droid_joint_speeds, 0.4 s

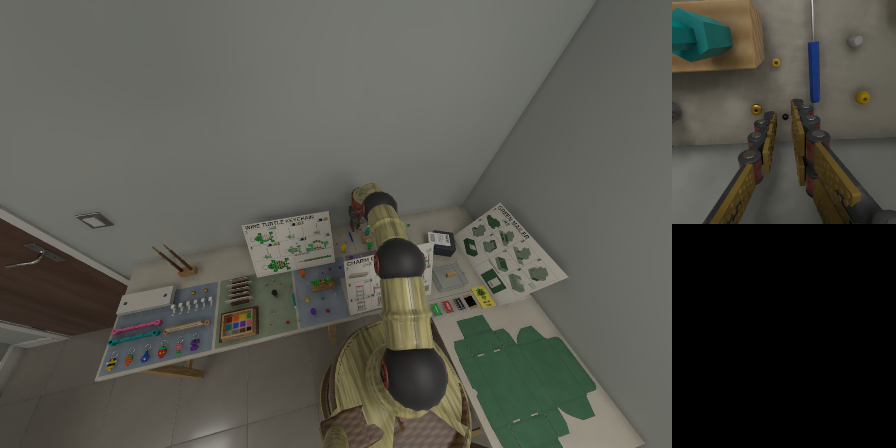R joints 16 69 25 41 1 42 -10, 772 -213 40, 5 -1 -100, 12 99 0, 16. Torso joints 427. Base. Camera 54 164 1111, 57 -20 -79, -33 -94 0

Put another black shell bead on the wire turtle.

[0.00, -0.01, 0.00, 0.00, 0.00, 0.00, 0.01, 0.88, 0.000, 0.000, 0.000, 0.000]
